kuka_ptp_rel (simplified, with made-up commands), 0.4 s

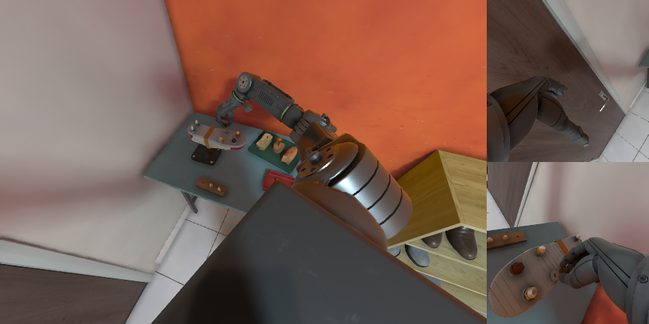R joints 29 52 -15 65 83 -71 -58, 534 -452 981, -1 0 -100, 74 67 0, 8, tips 11 28 104, 20 48 105, 4 50 105, -8 35 48, -18 34 44. L joints 16 147 -2 75 150 -81 -10, 367 434 1552, 0 0 -100, -100 0 0, 81, tips 13 10 103, 18 -89 104, 3 -89 105, -11 -90 102, -24 -88 86. Torso joints 862. Base. Head -50 54. Camera 100 -56 1523, 38 -44 -81, -76 -65 0

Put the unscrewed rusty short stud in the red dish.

R: PTP_REL {A1 1.01, A2 1.87, A3 -2.69, A4 0.96, A5 2.17, A6 0.83, A7 1.17}
R: GRIP(0.0)
L: PTP_REL {A1 -0.17, A2 0.02, A3 0.07, A4 -0.21, A5 0.04, A6 -0.08, A7 -0.05}
